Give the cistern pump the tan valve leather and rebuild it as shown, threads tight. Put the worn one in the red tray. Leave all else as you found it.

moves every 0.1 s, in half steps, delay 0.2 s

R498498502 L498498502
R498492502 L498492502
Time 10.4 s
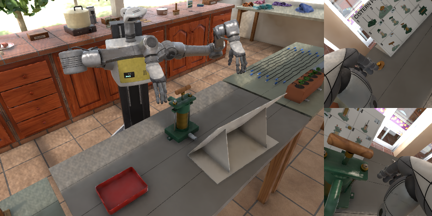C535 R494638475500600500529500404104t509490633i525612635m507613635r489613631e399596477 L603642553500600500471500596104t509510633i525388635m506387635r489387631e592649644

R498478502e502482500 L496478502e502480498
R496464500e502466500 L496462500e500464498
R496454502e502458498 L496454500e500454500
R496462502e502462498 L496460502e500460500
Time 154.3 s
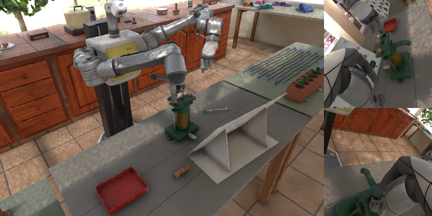C535 R511639464500600501520499598001t517538634i517562635m507549568r489547560e427598457 L553629517500600499534501594014t516470622i518428624m507453580r489456571e562581628

R498498502500464500500t501512496
R496498502498464500500t501512496e546498529
R496500502498464500500t501512496
R496498502500474500500t501512496
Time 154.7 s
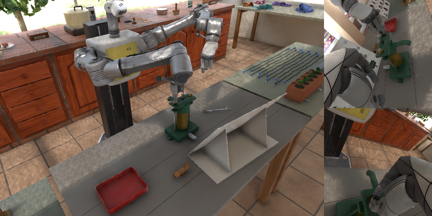C535 R512639464500600501497499600001t516538634i517562635m507549568r489547560e433599460 L553629517500600499534501594014t516470622i518428624m507453580r489456571e562581628

Rt501512496
Rt501512497
R496498500498498500500t501512497
Rt501512497
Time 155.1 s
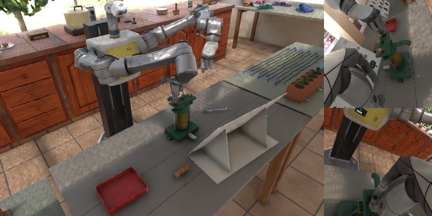C535 R511639464500600501482499598001t516538634i517562635m507549568r489547560e438599464 L553629517500600499534501594014t516470622i518428624m507453580r489456571e562581628

Rt501513496
Rt501512496i502490497
Rt501506498i501495498
Rt500499500i499500500
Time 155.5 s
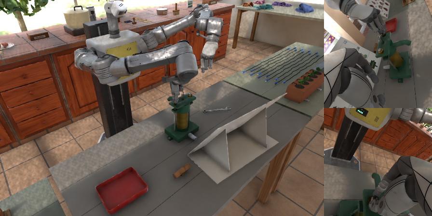C535 R511639464499600500481500598001t516538634i517562635m507549568r489547560e439599464 L553629517500600499534501594014t516470622i518428624m507453580r489456571e562581628

Ri499500500
R496498502500502500500t500499500i500501500
Rt500499500
Rt500499500i500502500
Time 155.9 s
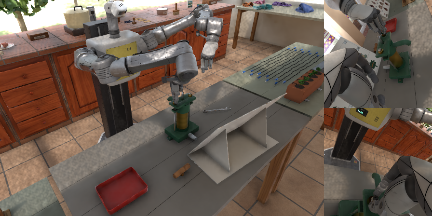C535 R511639464499600500482500598004t516536635i517564636m507549568r489547560e439599464 L553629517500600499534501594014t516470622i518428624m507453580r489456571e562581628

R496492500t499495500i499505500m500500501r500499501
R496480500i499506500m500499505r500498505
R496470500m500499504r500497507
R496470502m499499508r500497507
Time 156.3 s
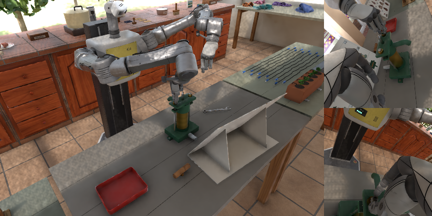C535 R511638464499600500482500598008t516533635i517567636m507548568r489546561e438599464 L553629517500600499534501594014t516470622i518428624m507453580r489456571e562581628

R496478502m499500505r500499506
R496488500m500501504
R496496500m500500502
Rm500500502r500500501
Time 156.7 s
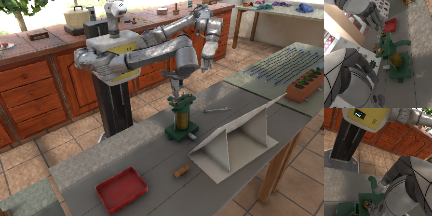C535 R511633464499600500482500598012t515531635i517571636m507547576r489543569e439596465 L553629517500600499534501594014t516470622i518428624m507453580r489456571e562581628

Rm500500502
Rm500500502 Lt500501501i500498502
Rm500500502 Lt498508507i498489508
Lt495522512i498474512
Lt494532510i499468508
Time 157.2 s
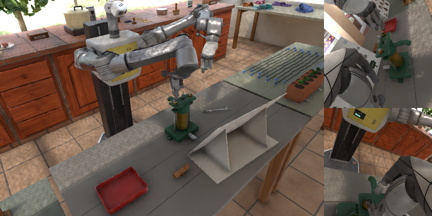C535 R512633464499600500482500598012t515531635i517571636m507547579r489543571e439596465 L553629517500600499534501594015t516471623i517426625m507453580r489456571e562581628

Lt495531503i501474501
Li501486498
hold
hold
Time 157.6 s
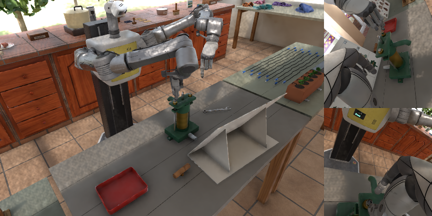C535 R511633464499600500482500598012t515531635i517571636m507547580r489543571e439596465 L553629517500600499534501594067t509505634i516391635m507453580r489456571e562581628

hold
R484494497500512500500 L489496485500510500500t500497501i500506502
R473488492500524500500 L480496471500518500500t501493501i500509502
R463490485500534498500e439494463 L473494460500524500500t502490501i500512501
